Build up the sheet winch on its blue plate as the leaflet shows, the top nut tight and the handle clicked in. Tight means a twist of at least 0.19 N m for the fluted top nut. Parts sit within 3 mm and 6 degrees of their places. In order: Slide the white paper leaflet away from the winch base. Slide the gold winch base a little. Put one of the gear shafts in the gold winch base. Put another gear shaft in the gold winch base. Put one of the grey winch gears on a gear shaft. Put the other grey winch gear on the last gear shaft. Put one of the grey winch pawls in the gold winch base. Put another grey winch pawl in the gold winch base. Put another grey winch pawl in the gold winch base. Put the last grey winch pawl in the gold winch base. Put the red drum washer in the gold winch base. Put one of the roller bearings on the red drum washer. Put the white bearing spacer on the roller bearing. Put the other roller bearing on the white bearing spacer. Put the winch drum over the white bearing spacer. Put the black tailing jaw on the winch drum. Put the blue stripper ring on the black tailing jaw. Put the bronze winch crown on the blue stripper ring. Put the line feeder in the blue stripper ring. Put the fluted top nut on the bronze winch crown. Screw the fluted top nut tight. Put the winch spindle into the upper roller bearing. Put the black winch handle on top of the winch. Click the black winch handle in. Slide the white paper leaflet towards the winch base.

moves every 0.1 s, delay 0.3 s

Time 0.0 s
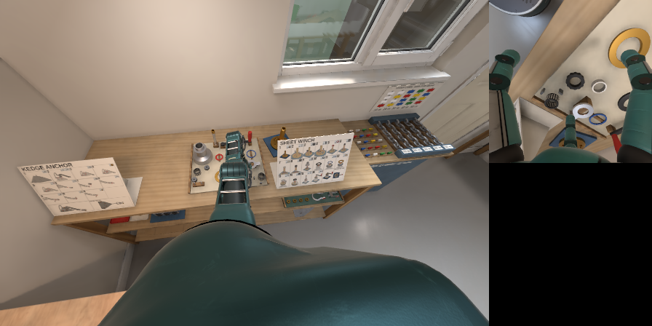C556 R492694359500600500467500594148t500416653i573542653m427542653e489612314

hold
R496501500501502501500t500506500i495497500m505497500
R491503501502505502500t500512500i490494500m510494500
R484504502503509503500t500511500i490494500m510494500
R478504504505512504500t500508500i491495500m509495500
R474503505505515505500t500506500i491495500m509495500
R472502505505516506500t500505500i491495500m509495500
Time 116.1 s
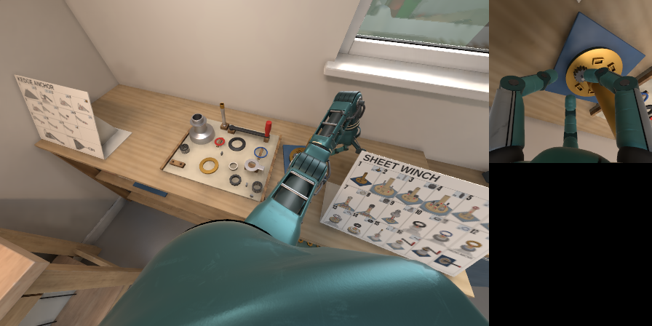C556 R587634359486599506403485518044t500470652i527515653m474515652e540594308

R501469509507517501500
R496474516507518503500
R493478519506518504500
R489481521505518504500
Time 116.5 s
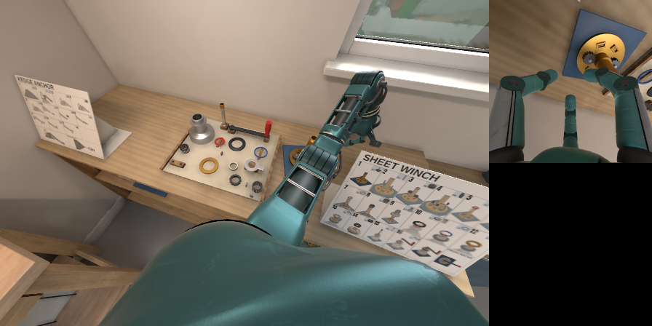C556 R591618360491598517408485537044t500470652i527515653m474515652e543587310

R486484521505518505500
R484487521504518505500
R484489519503518505500
R483490516502518505500
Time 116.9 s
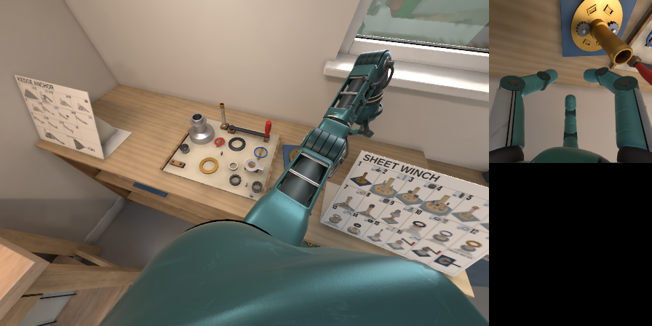C556 R587610369491596528422476558044t500470652i527515653m474515652e543575314

R483492513501517504500
R484495510500514504500
R487497507500510503500
R492498503500507501500
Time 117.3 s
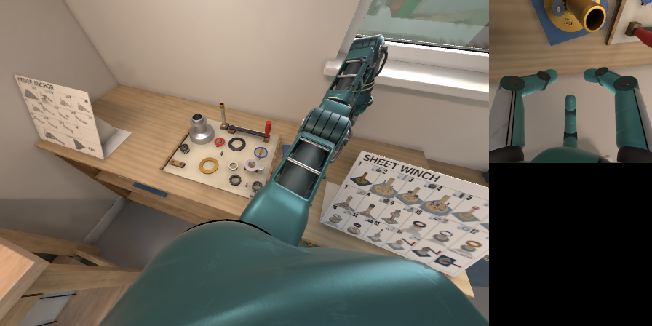C556 R580606376492594533441469575044t500470652i527515653m474515652e540563317

R497499500
hold
hold
R500500500
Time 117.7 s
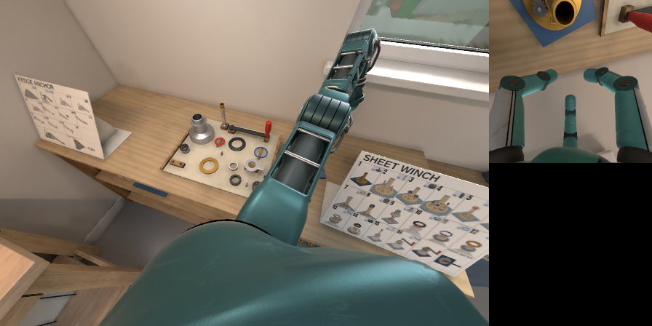C556 R577605378494594533451468581044t500470652i527515653m474515652e538560318

hold
hold
hold
B497500504
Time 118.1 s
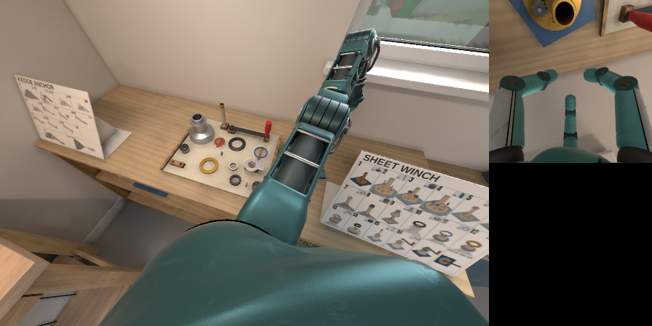C556 R577605378494594533450468581044t500470652i527515653m474515652e538559318

B489500515
B478499530
R498498498 B466499541
B457499548
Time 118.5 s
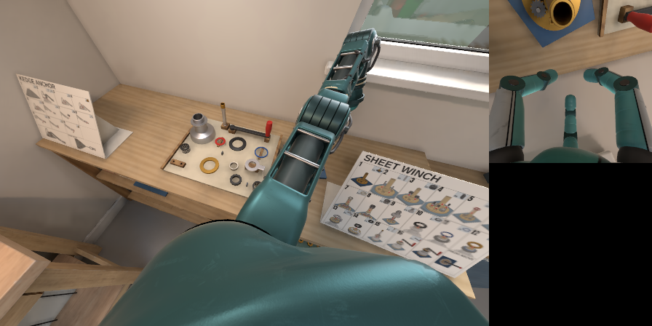C556 R577605377494594533450468581044t500470652i527515653m474515652e538559317

R500498497 B451499557
B448498564
R500501501 B448498566
B452499563
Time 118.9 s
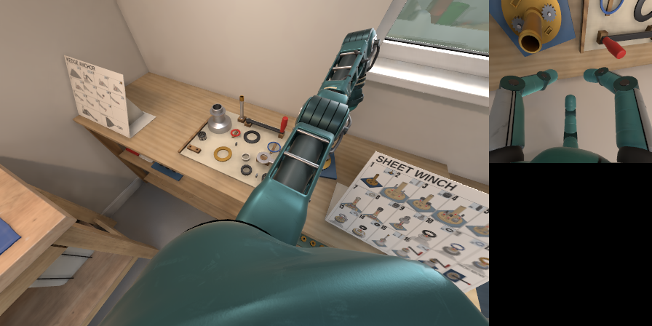C556 R577605378494594533450468581044t500470652i527515653m474515652e538560318

B459499555
B468500545
B478500530
R501501502 B490501513
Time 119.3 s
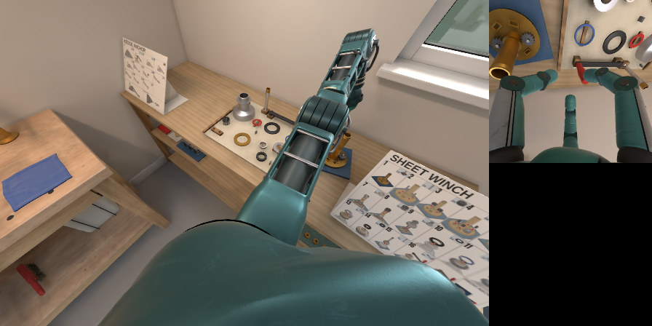C556 R576605378494594534450468581044t500470652i527515653m474515652e538560319

R502501501
R501501501
hold
hold
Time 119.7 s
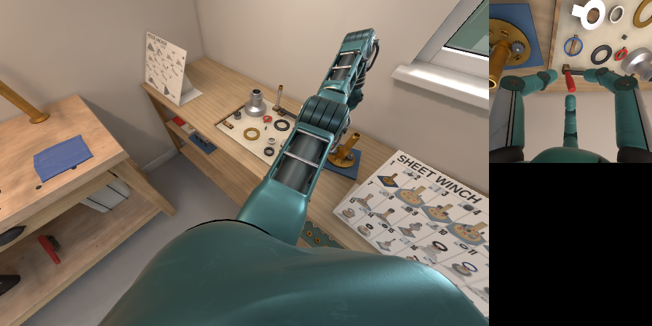C556 R577605378494594534450468581044t500470652i527515653m474515652e538559318

hold
hold
hold
hold
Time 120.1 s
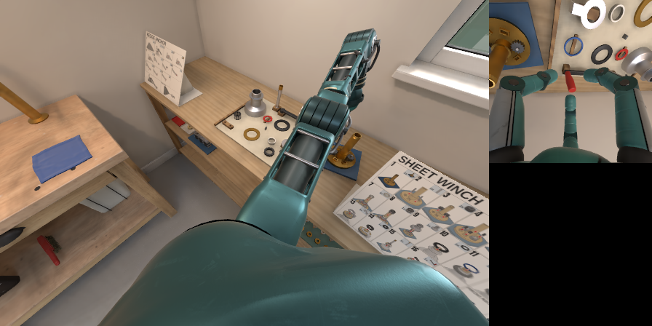C556 R577605378494594533450468581044t500470652i527515653m474515652e538560318

hold
hold
R499504502501504501500t500495500i504502500m495503500 B500500500
R497510506503508502500t500491500i507504500m493504500
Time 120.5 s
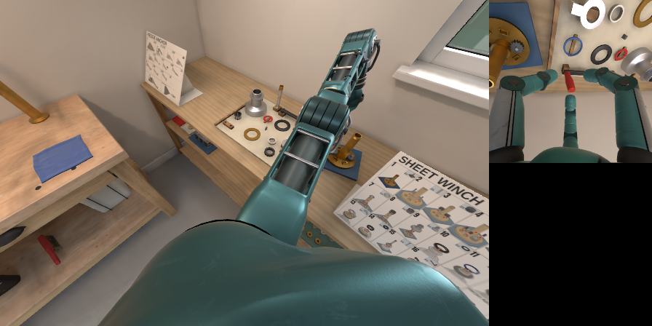C556 R577605378494594533450468581044t500470652i527515653m474515652e538560318

R496516509504512502500t500493500
R495519511505515503500
R494520511505517503500
R494520511505518503500
